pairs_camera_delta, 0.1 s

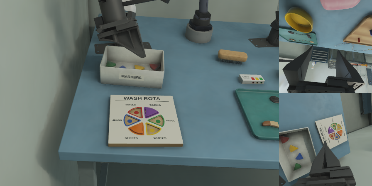R 8 -100 688, 26 94 20, -5 22 -97, 0. L 603 -137 811, -9 100 -2, 100 8 -2, 75. Camera 484, 7 -78 -63

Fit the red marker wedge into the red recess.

R: position x=+6 y=-10 z=+5 rotation rx=-3.8 ry=-12.7 rz=-7.0 grip=+1
